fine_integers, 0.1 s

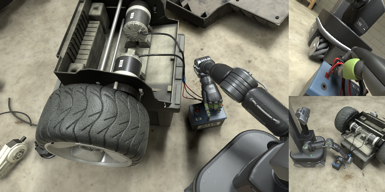R 366 -174 135, -37 9 -92, -79 49 37, 0, tips 17 54 110, 19 67 113, 6 50 62, -12 48 56, -37 112 79. Camera 172 295 1119, 42 -23 -88, -63 -77 -10
36583,-17403,13487,14063,-24574,-3888,0,1695,5359,10986,1860,6664,11280,617,4989,6207,-1171,4777,5645,-3740,11163,7924

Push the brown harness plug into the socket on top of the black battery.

36467,-17363,13610,14060,-24572,-3891,0,1690,5634,10859,1876,6450,11248,636,4987,6261,-1169,4778,5653,-3729,11168,7932
